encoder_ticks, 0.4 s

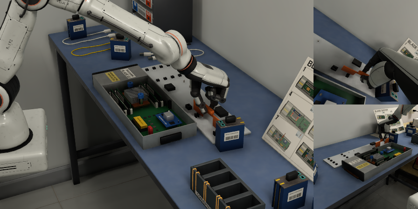R joints 13 21 100 30 30 -60, 722 -72 949, 6 2 -100, 98 18 6, 0, tips 21 50 176, 24 77 178, 9 61 92, -14 58 82, -30 58 74. Torso joints 472. Base. Camera 286 -1494 1805, 16 86 -49, 98 -19 -2
2198,2282,3191,2387,2390,1363,0,21,50,176,24,77,178,9,61,92,-14,58,82,-30,58,74,472,0,0,2048

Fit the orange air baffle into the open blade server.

2184,2230,3200,2283,2401,1503,0,24,68,171,26,60,172,9,64,90,-15,61,80,-31,60,72,472,0,0,2048
